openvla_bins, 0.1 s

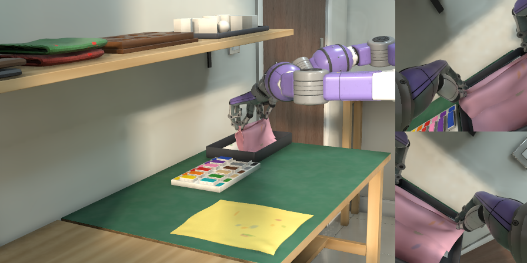R 238 -61 2114, -16 93 34, -84 -30 46, 0, tips 13 37 125, 23 48 125, 6 53 127, -10 44 55. L 137 -19 1956, -15 93 34, 84 30 -45, 0, tips 16 -38 124, 24 -49 125, 6 -47 124, -11 -43 55. Base. Camera 544, -3 -97 -23

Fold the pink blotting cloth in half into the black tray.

126 129 130 128 128 128 0 128 128 128 128 128 128 128 128 128 128 128 128 126 129 129 128 128 128 0 128 128 128 128 128 128 128 128 128 128 128 128 128 128 128
